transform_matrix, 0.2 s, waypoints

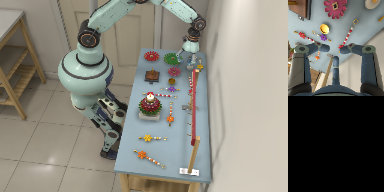R 516 56 143, -10 -21 -97, 99 -1 -10, 27, tips 0 -26 133, 17 9 130, -17 9 130. Base. Camera 507 -1154 1145, -14 67 -73, 98 19 -1
matrix: -0.009 0.995 -0.103 0.516 0.978 -0.013 -0.210 0.056 -0.210 -0.102 -0.972 0.143; gripper: 0.027; thumb: 0.000 -0.026 0.133; index: 0.017 0.009 0.130; middle: -0.017 0.009 0.130
base: 0.000 0.000 0.000

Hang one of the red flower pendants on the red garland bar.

matrix: 0.359 0.931 -0.071 0.533 0.925 -0.365 -0.107 0.054 -0.125 -0.028 -0.992 0.107; gripper: 0.034; thumb: 0.000 -0.025 0.133; index: 0.021 0.012 0.133; middle: -0.021 0.012 0.133
